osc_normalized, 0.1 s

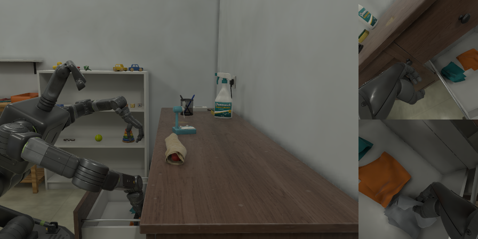R 566 -59 391, -41 0 -91, 91 0 -41, 0, tips 15 38 125, 22 52 126, 4 53 126, -13 47 122, -28 49 109. L 504 357 692, -10 -1 -99, -99 0 10, 22, tips 15 -28 124, 21 -66 125, 4 -66 125, -12 -66 122, -28 -67 110. Base. Camera 706 -1235 1108, 3 98 -18, 100 -3 1

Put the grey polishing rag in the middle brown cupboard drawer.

[0.014, 0.000, -0.005, -0.002, -0.020, 0.001, 1.00, 0.000, 0.000, 0.000, 0.000, 0.000, 0.000, 0.000, 0.000, 0.000, 0.000, 0.000, 0.000, 0.000, 0.000, 0.000, 0.000, 0.000, 0.000, 0.000, 0.000, 0.000, 0.54, 0.000, 0.000, 0.000, 0.000, 0.000, 0.000, 0.000, 0.000, 0.000, 0.000, 0.000, 0.000, 0.000, 0.000, 0.000, 0.000, 0.000, 0.000]
